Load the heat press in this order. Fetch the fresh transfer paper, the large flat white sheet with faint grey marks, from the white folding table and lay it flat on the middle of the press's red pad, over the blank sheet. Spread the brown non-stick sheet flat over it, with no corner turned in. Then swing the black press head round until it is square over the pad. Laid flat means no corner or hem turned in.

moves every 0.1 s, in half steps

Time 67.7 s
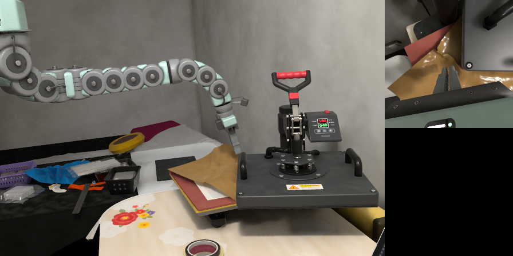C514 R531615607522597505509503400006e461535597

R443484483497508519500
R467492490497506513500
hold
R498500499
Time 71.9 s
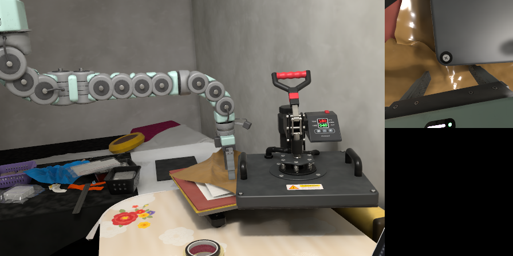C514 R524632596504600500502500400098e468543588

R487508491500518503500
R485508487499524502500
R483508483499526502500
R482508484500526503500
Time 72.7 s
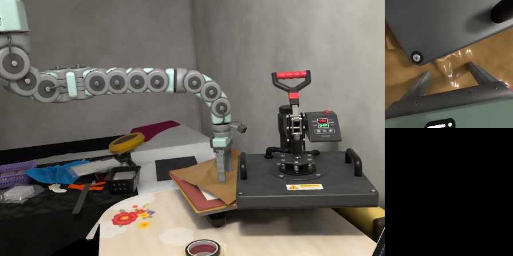C514 R520632591502600499470500405098e466540589

R488508487500520500500
R489508491499514502500
R492508493500508503500
hold
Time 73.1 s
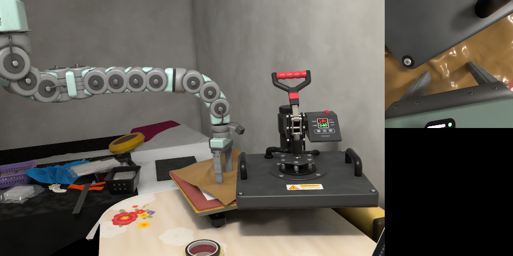C514 R519632590502600500459500409098e465539588

hold
hold
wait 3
R493508496500506500500
R490506494500512500500
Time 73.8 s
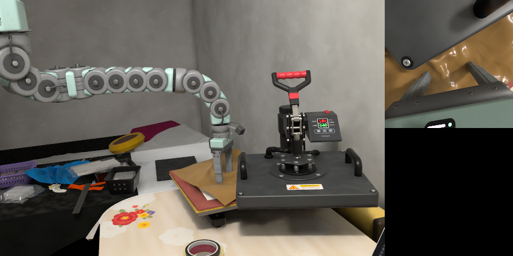C514 R519632590501600500459500409098e465539588

R488506492499518502500
R487506491500520503500
R487506491500520503500
R487504491500518503500
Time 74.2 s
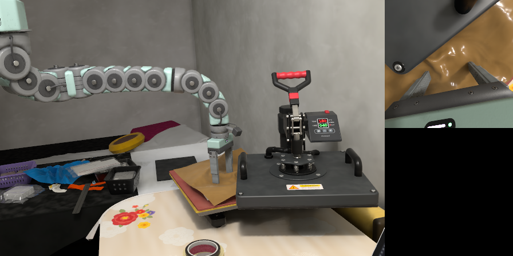C514 R517632588501600500446500416098e465538587

R490502494499512502500
R493496496500508500500
R496484499
R497468500499500502490
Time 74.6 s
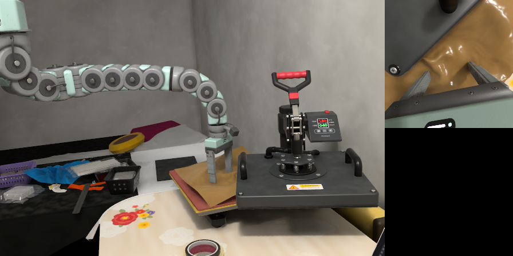C514 R515631587501600500441501419098e464536587

R498456506499492502462
R496448510500484500500
R495448512500476500500
R496450517499472502500
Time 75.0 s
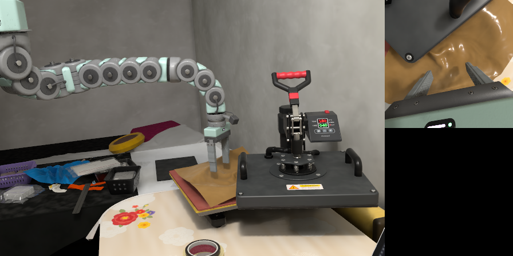C514 R515620589501600500450501413081e462529589

R494460516499474502500
R496468510500478500500
R499482507
Re495542506
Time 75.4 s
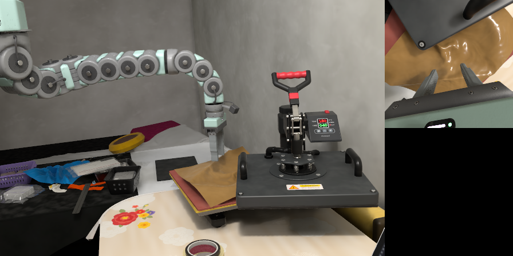C514 R514614591501600500464500407060e460524592

R500500500499500502500
hold
hold
hold
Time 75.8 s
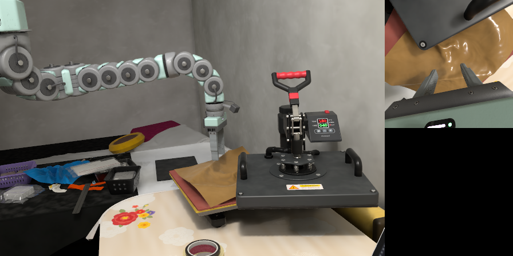C514 R514613591500600500464500407060e460530592

hold
R498502499
hold
hold
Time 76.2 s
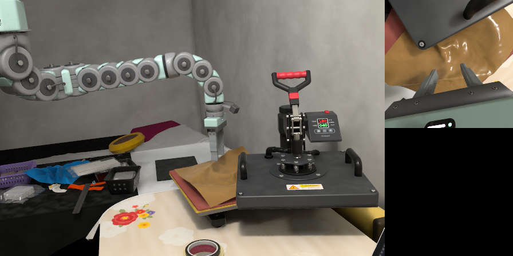C514 R514614591500600500464500407060e460530592

hold
R491506492500492500524
R483514483500482500500
R475524473500474500500
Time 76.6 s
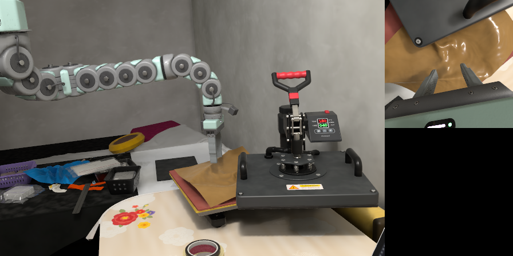C514 R511616589500600500472500404060e458531592

R474530469500468500500
R472538471500470500500
R478542476500476500500
R488546484500484500500
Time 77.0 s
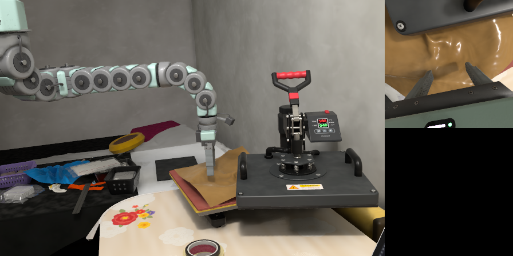C514 R507623584500600500490500401084e454535589

R495548490500490500500
R497542497
R498530499
R500518500498498499500
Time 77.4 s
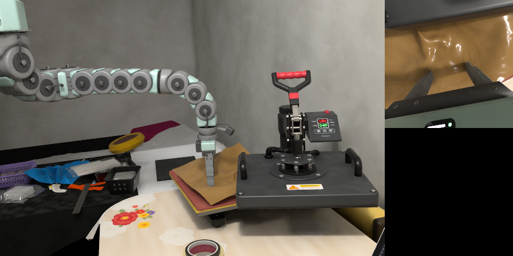C514 R506632582500600500494500400084e454539588

R500512500498494499500
R499506502500488500500
R497506500500482500500
R497506500500476500500
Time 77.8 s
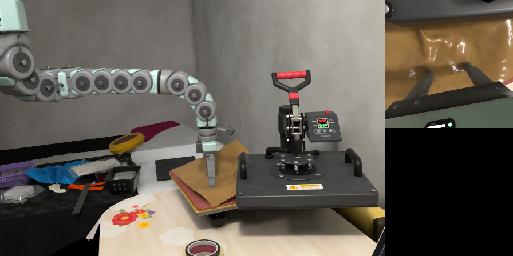C514 R506632583500600500504500400084e454539588

R496506502500472500500
R496506502500470500500
R496506502500470500500
R494506500500470500500
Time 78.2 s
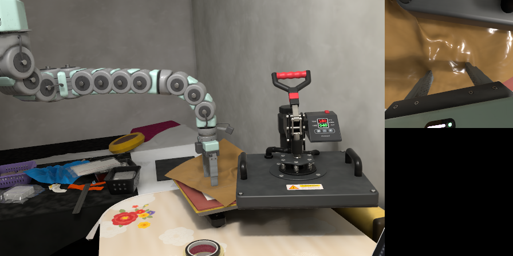C514 R506632583500600500525500403084e454539589

R496506502500468500500
R496506502500468500500
R496506502500470500500
R496506502500474500500
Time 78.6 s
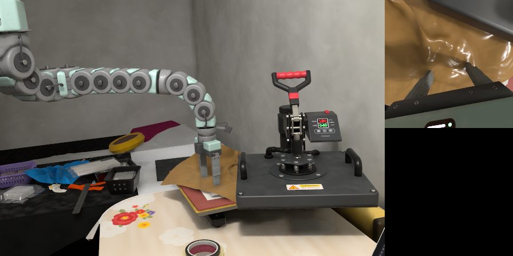C514 R505632583500600500543500410084e453539589

R497506500500480500500
R497498500499486502500
R497488500
R503468505500496500500
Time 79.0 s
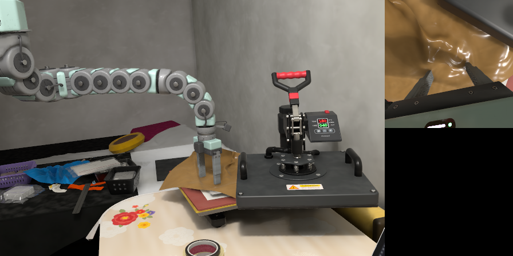C514 R505631583500600500553500415084e453539589

R508450512501496498462
R516440527500490500500
R524438542500486500500
R537446561503480497500
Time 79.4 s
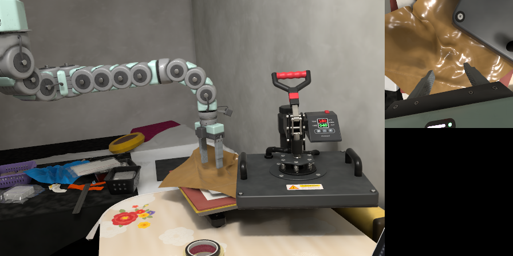C514 R509618590501600500559500419071e454533592

R549458575507478492500
R558476582512476489500
R563488584515478486500
R555494571515482486500
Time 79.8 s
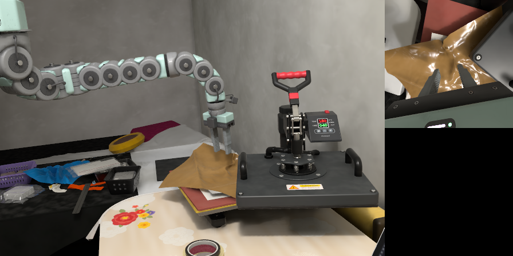C514 R520613608508599508572500431046e460529596

R542494555510486488500
R525496529507492492500
R509500511
hold
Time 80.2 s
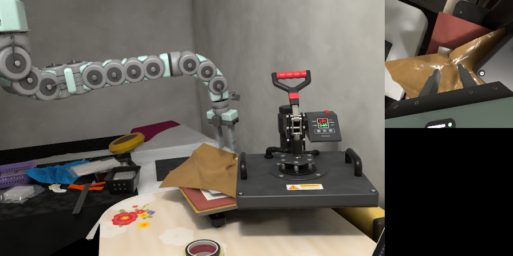C514 R525613613511599512575500434046e463529597

hold
hold
R500500500
R506502502501500498500
R515506510504498498500
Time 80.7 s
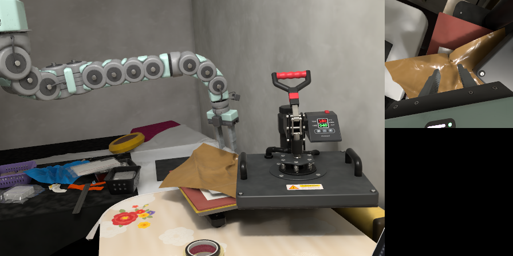C514 R525613613512598513575500434046e463529596

R522510517505494497500
R530516521505492494500
R527524521507494492500
R521530513
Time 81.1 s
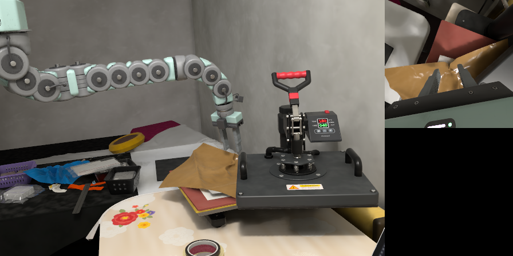C514 R530616617514597517578500438046e467532594

R512534508504498498500
R505536504
R502534504
R502532504
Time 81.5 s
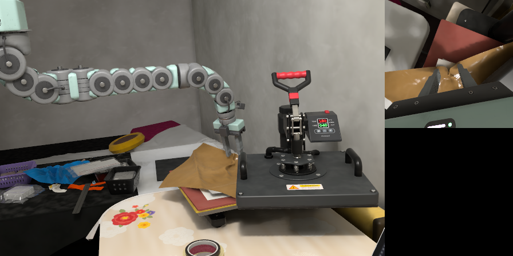C514 R531624619514597519579500438046e469539592

R503532503
R503530503501500498497
R500526503501500498508
R499522504e507504492
